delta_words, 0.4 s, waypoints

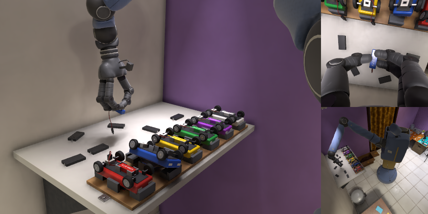R -133 306 909, 18 98 -11, -54 1 -84, 7, tips 0 -17 159, 15 8 158, -15 15 160. Base. Camera 1231, 1 31 95, 100 -3 0

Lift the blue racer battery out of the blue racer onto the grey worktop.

R left 5 down 44 away 15 tipaway 1 tipright 1 close 7t500505497i500501500m500493497 B500500500
